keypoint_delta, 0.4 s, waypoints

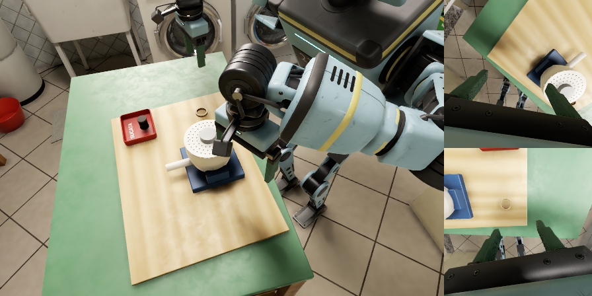R -97 495 716, -1 100 0, -49 0 87, 68. L 30 475 331, 1 100 -1, -73 1 68, 110. Base. Camera 1536, -3 80 60, 100 4 0

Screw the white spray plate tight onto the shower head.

done
